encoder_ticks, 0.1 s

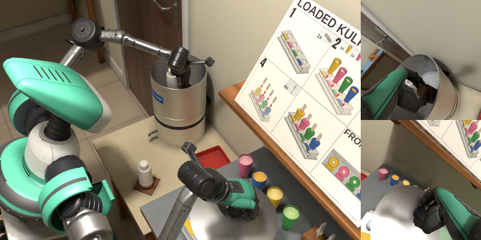R joints 142 90 -67 105 -92 105 -159, 455 -462 1025, 1 0 -100, 99 -16 1, 25, tips 15 26 124, 21 66 125, 4 66 125, -12 61 122, -28 63 109. L joints 150 21 -115 84 91 -100 113, 634 129 896, -1 -1 -100, -50 -87 1, 23, tips 14 -28 124, 23 -66 125, 6 -66 125, -10 -41 57, -22 -41 51. Torso joints 61. Base. Camera 113 -866 1887, 31 61 -73, 88 -47 -2
3659,3071,1286,3237,1001,3239,240,25,15,26,124,21,66,125,4,66,125,-12,61,122,-28,63,109,3758,2286,744,3005,3087,908,3329,23,14,-28,124,23,-66,125,6,-66,125,-10,-41,57,-22,-41,51,61,0,0,2048

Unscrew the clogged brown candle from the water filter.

3659,3068,1287,3237,1001,3241,241,10,16,51,116,20,53,121,4,55,120,-12,61,122,-28,63,109,3721,2185,721,2829,3176,782,3506,8,19,-56,114,21,-52,120,6,-53,120,-10,-42,56,-22,-42,51,61,0,0,2048
